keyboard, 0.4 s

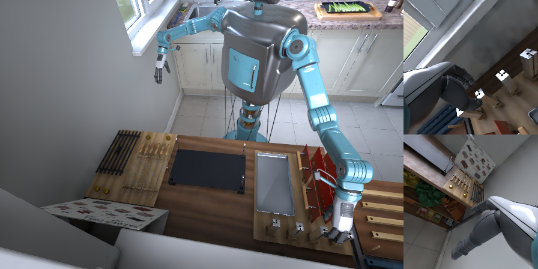R -289 704 1084, 0 100 0, -41 0 -91, 96, tips 15 -12 123, 21 106 124, 4 106 125. L 370 743 198, 0 100 1, 18 -1 98, 37, tips 15 -20 124, 24 -73 125, 6 -73 125. Base. Camera 921, -6 76 64, 100 8 0

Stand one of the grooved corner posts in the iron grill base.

L> d2 f7 s4 x1
